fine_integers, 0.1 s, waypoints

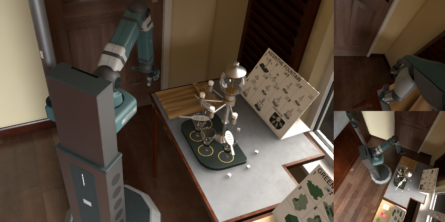R 554 75 62, 0 10 -99, 100 -3 0, 23, tips 16 20 107, 16 73 108, 6 44 74. Base. Camera -917 -792 1415, 66 34 -67, 49 -87 4
55423,7456,6199,-21987,-21402,-1117,2303,1631,2046,10657,1648,7327,10750,635,4372,7407,0,0,0

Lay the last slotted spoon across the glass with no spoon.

55384,7432,6206,-21966,-21389,-1188,2346,1627,2056,10651,1645,7331,10745,638,4407,7332,8546,-851,-2087
